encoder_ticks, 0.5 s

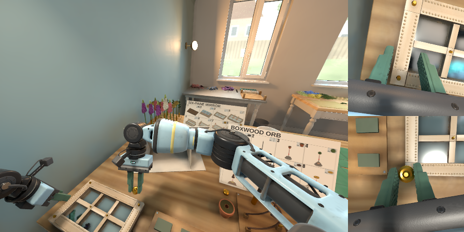R joints 109 14 -83 72 105 -93 -90, 513 -23 136, -35 20 -91, 53 85 -2, 24. L joints 92 42 -65 83 -105 70 -10, 637 242 85, 30 -29 -91, -70 -71 0, 38. Torso joints 400. Base. Head -24 26. Camera 200 -38 567, 82 -37 -44, -41 -91 0
3289,2212,1103,2862,3242,987,1025,24,3090,2531,1312,2989,848,2847,1935,38,400,0,0,2048,1772,2346

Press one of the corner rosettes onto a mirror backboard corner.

3212,2196,1087,2817,3188,1033,943,0,3089,2531,1312,2989,848,2847,1934,38,400,0,0,2048,1772,2346
